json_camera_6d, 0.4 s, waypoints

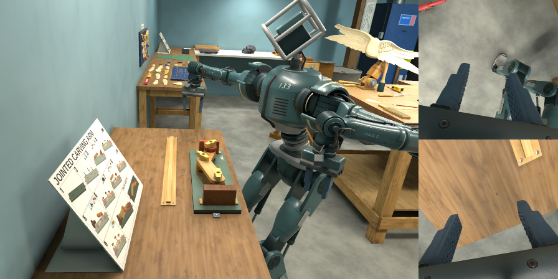R -85 -153 1613, -8 92 37, -99 -12 8, 69. L 315 151 938, -6 92 38, -74 -29 61, 45. Base. Camera 631, 6 -92 -38
{"right": {"position": [-0.085, -0.153, 1.613], "rotation": [-0.123, 0.361, -0.925, -0.989, -0.123, 0.083], "gripper": 0.069}, "left": {"position": [0.315, 0.151, 0.938], "rotation": [-0.671, 0.240, -0.702, -0.739, -0.294, 0.606], "gripper": 0.045}, "base": [0.000, 0.000, 0.000]}

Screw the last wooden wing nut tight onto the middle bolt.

{"done": true}
